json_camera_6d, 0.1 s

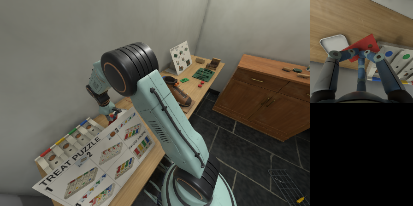R -287 104 691, -1 69 72, -77 46 -45, 3, tips 0 -15 145, 0 0 143, -11 7 144. Base. Camera 666, 0 -70 -72
{"arm": {"position": [-0.287, 0.104, 0.691], "rotation": [0.642, 0.558, -0.526, -0.767, 0.458, -0.450], "gripper": 0.003, "thumb": [0.000, -0.015, 0.145], "index": [0.000, 0.000, 0.143], "middle": [-0.011, 0.007, 0.144]}, "base": [0.000, 0.000, 0.000]}

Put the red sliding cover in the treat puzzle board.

{"arm": {"position": [-0.287, 0.104, 0.691], "rotation": [0.642, 0.558, -0.525, -0.767, 0.457, -0.450], "gripper": 0.000, "thumb": [0.000, -0.004, 0.140], "index": [-0.010, -0.005, 0.136], "middle": [0.002, -0.004, 0.135]}, "base": [-0.001, 0.022, -0.002]}
